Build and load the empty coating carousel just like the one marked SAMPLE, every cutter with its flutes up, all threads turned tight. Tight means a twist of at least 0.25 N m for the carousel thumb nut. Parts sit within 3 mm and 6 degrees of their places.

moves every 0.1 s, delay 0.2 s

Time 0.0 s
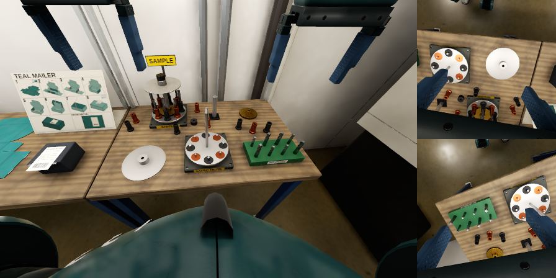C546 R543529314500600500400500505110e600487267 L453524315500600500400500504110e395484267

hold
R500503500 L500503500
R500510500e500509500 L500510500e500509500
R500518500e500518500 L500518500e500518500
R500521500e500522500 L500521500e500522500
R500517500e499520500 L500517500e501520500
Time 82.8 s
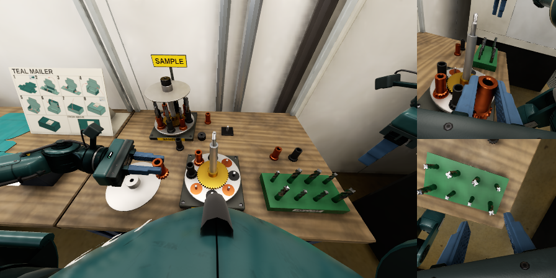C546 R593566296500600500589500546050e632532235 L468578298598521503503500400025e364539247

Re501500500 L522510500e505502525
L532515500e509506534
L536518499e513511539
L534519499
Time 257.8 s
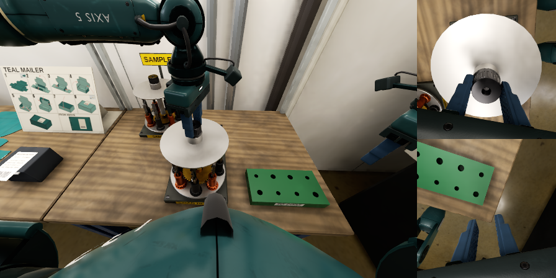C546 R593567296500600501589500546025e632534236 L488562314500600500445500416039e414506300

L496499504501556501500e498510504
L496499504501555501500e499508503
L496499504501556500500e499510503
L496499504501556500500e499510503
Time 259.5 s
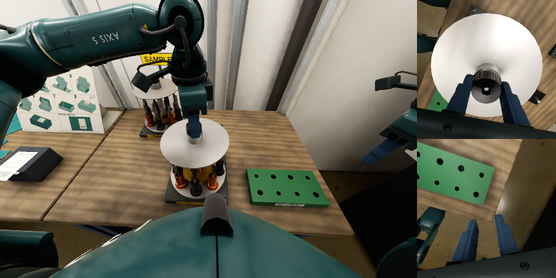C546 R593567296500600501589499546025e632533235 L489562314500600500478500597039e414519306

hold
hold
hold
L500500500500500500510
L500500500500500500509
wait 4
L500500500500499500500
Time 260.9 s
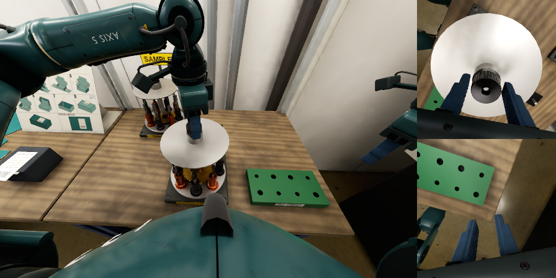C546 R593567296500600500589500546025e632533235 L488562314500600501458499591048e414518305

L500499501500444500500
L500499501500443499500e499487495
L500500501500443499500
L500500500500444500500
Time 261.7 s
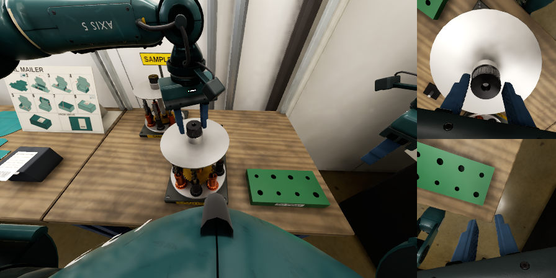C546 R593567296500600500589500546025e632533235 L488562315500600500423500436048e413508301

L500500500500444500500
L500500500500444500500e502485492
L501500500500444499500
L501499499500444500500
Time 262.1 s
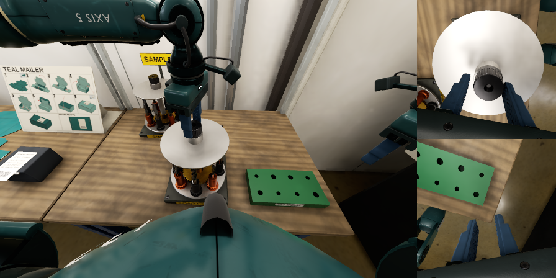C546 R593567296500600500589500546025e632534235 L488562315499600500489500401048e414502298

L500499500500444500500
L500500500500444500500e504483491
L500501499500444500500
L500500499500444500500
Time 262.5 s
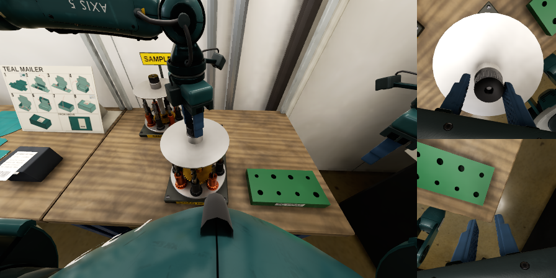C546 R593567296500600500589499546025e632533235 L488562315500600500569500427048e416496295

L500500500500444500500
L500500500500444500500e508482488
L501500500500444500500
L501499500500444500500
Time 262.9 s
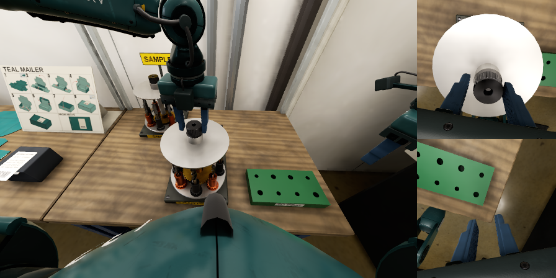C546 R593567296500600500589499546025e632533235 L488562315500600500600500505048e419489290

L500500500500443500500
L500500500500443500500
L500500499500444500500e515482484
L501500499500445500500
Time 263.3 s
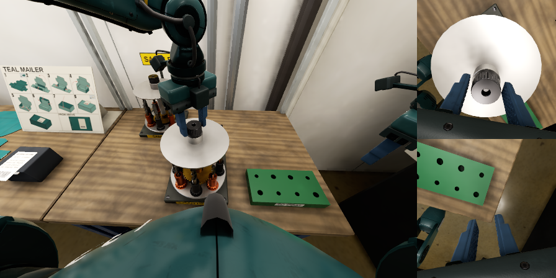C546 R593567296500600500589499546025e632533235 L488562315500600500560500580048e423482285

L501500500500445500500
L500500500499445500500
L500500500499461500500e517488485
L500500500500484500500
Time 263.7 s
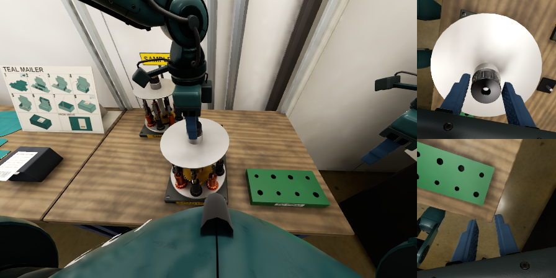C546 R593567296500600500589499546025e632533235 L488562315500600500479499598048e431474277

hold
hold
L500500500500501500460
L500500500500501500460
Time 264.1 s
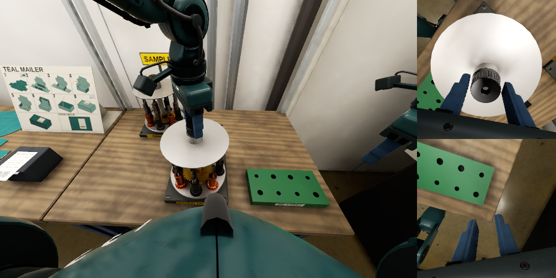C546 R593567296500600500589499546025e632533235 L488562315500600500455500589048e433472275

L500500500500500500460
L500500501500500500490
L500500501500501500490
L500500501500518500490
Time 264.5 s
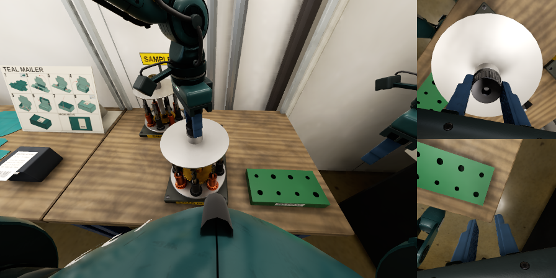C546 R593567296500600500589499546025e632533235 L488562315500600500455500589039e433472275

L499500501500540500500
L499500501500552500500
L499500501501556500500
L499500501501556500500
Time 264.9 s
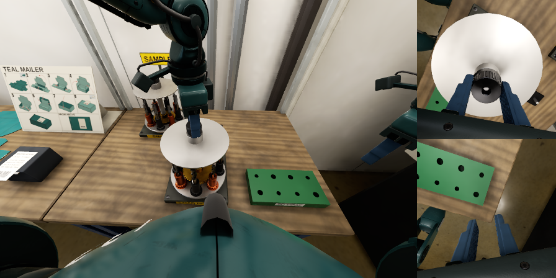C546 R593567296500600500589500546025e632533235 L488562315500600500494500600039e428477280

L499500502500556500500
L499499502500556500500
L498499502500556500500
L498499502500556500500e489515511
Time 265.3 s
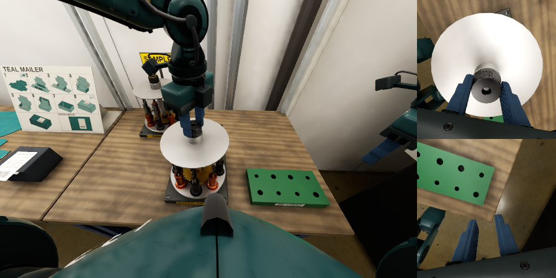C546 R593567296500600501589500546025e632533235 L488562315499600500572501569039e422484287

L498499502501556500500
L498499502501557500500
L498499502500556500500
L498499502500556500500e493514508
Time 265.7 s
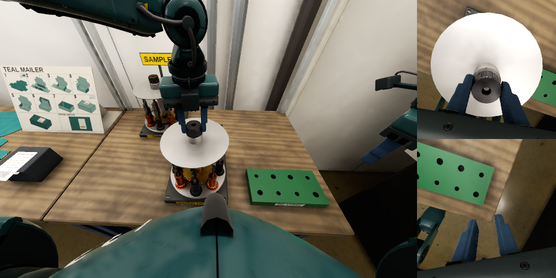C546 R593567296500600501589500546025e632533235 L488562315499600500599501489039e417492293

L497499502500556500500
L497499502500556500500
L497499502500557500500e495514507
L497499503500556500500
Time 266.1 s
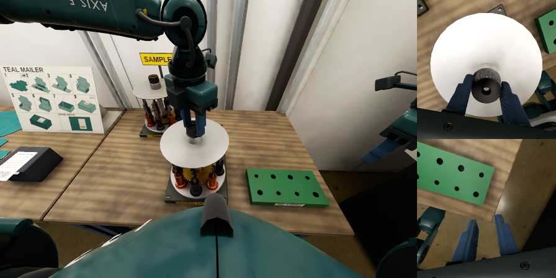C546 R593567296500600501589500546025e632533235 L488562315499600500556500417039e415499297

L497499503500555500500
L497499503500556500500e496513505
L496499503500556500500
L496499503500556501500
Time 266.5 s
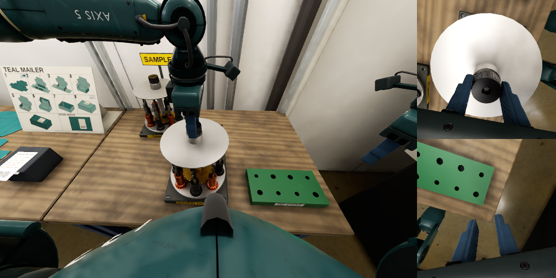C546 R593567296500600501589500546025e632534236 L488562314500600500473500404039e414505300

L496499503501556501500e498511505
L496499503501556501500e499509504
L496499504501556501500e500510504
L496499504501556500500e499510503
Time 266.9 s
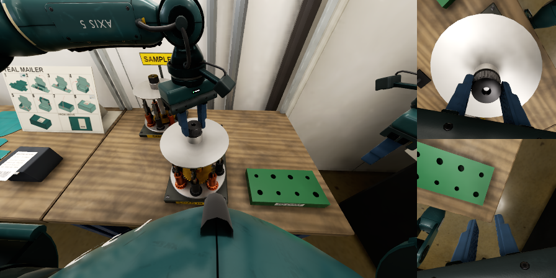C546 R593567296500600501589500546025e632533235 L488563314500600500409500458039e413511302

L496499504501556500500e499510503
L496499503501556500500e499510503
L496499503501555500500e499510503
L496499504501556500500e500510503
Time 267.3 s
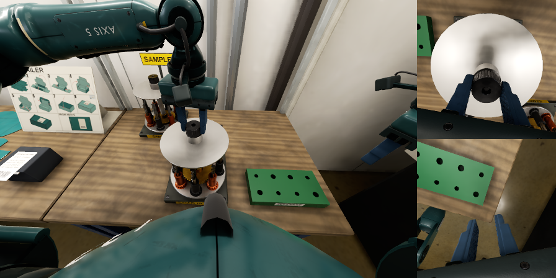C546 R593567296500600501589500546025e632533236 L488563314500600499409500542039e413515304

L496499504501555500500e500508502
L496499504501539500500
L496499504501516501500
hold
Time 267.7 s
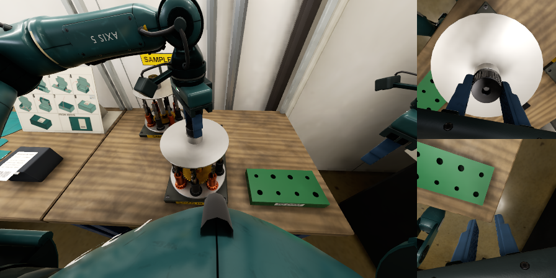C546 R593567296500600501589500546025e632533236 L488562314500600500469500595039e414519305

hold
L499500501500500500500
hold
hold
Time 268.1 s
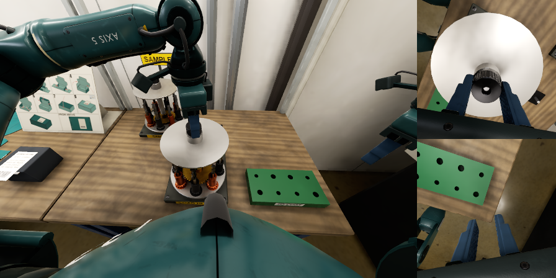C546 R593567296500600501589500546025e632533236 L489562314500600500477500597039e414519306

hold
L500500500500500500500
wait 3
L500500500500500500510
L500500500500500500509
hold
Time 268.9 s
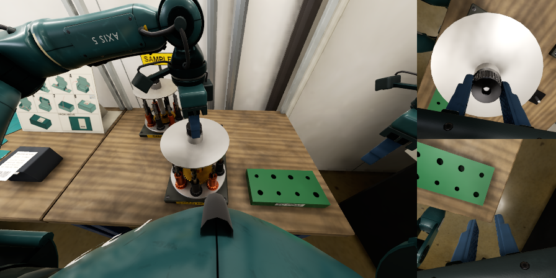C546 R593567296500600500589499546025e632533235 L489562314500600500477500597041e414519305

L500500500
L500500500500498500500
L498500501501479501500
L497499503501457501500
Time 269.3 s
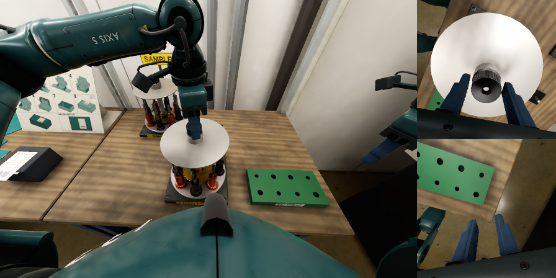C546 R593567296500600500589499546025e632533235 L489562314500600500476500597048e414519305

L498499502500446500500
L499499501500443499500e497488495
L500500501500444499500
L500500501500443500500
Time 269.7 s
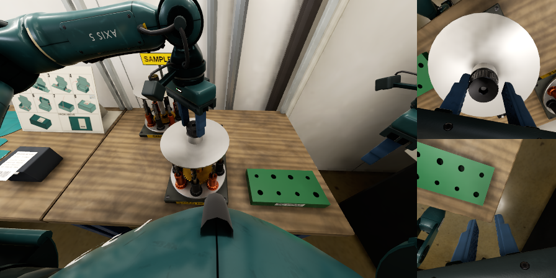C546 R593567296500600500589499546025e632533235 L488562315500600500416500555048e414515304

L500500500500444500500e499487495
L500500500500444500500
L500499500500444500500
L500500500500445499500
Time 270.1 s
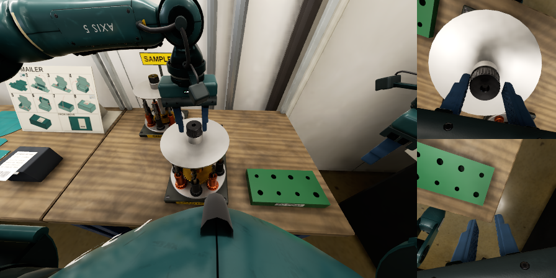C546 R593567296500600500589499546025e632533235 L488562315499600500404499471048e414510302

L500500500501443499500e500487494
L500500499500444500500
L501499499500444500500
L500500500500443500500e502485493
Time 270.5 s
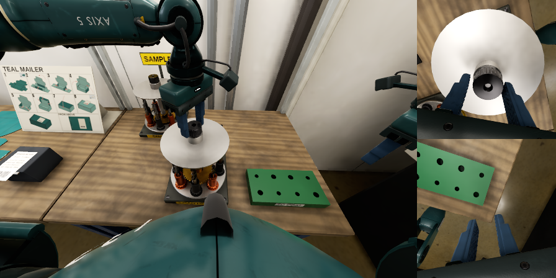C546 R593567296500600500589499546025e632533235 L488562315500600500459500409048e414505300

L500500500500444500500
L501500500500444500500
L501500500500444499500e503485491
L500500500500444499500
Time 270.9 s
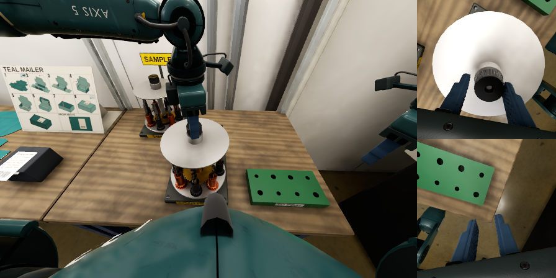C546 R593567296500600500589499546025e632533235 L488563315499600500544500410048e415499297

L500499499500444500500
L500500500500444500500
L500500500500445500500e507483489
L500500499500444500500
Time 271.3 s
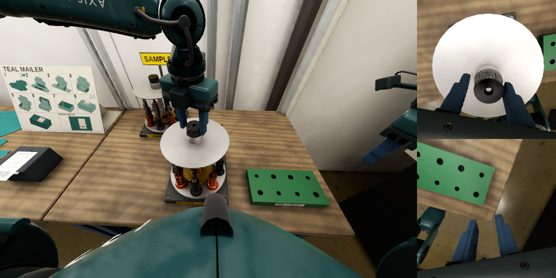C546 R593567296500600500589500546025e632533235 L488562315500600500597500476048e417493293

L501500499500444500500
L501500500500444500500
L500500500500444500500e512482486
L500500500500444500500
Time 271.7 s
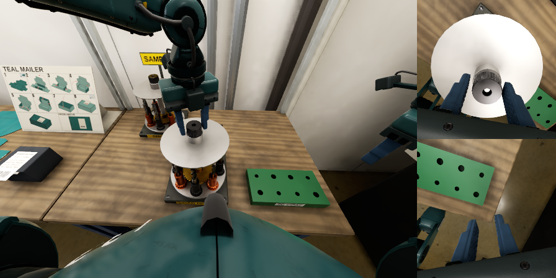C546 R593567296500600500589499546025e632533235 L488562315500600500582500558048e421485288

L500500500500444500500
L500500500499444500500
L501500499499444500500
L501500499500445500500e522482480
